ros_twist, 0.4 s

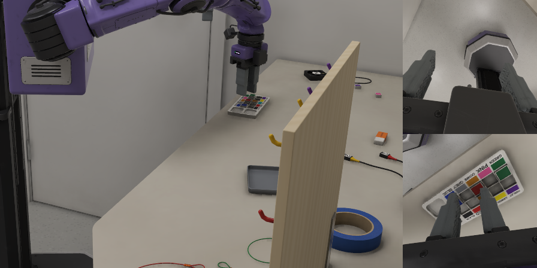R 534 53 47, 0 0 -100, 76 65 0, 30. L 439 276 201, 0 0 -100, 0 -100 0, 94. Base. Camera 241 -1575 598, 10 92 -38, 99 -9 4

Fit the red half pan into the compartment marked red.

right_twist: {linear: {x: 0.006, y: 0.020, z: -0.002}, angular: {x: 0.00, y: 0.00, z: 0.69}}
right_gripper: {position: 0.030}
left_twist: {linear: {x: 0.000, y: 0.000, z: 0.000}, angular: {x: 0.00, y: 0.00, z: 0.00}}
left_gripper: {position: 0.094}
cmd_vel: {linear: {x: 0.000, y: 0.000}, angular: {z: 0.000}}
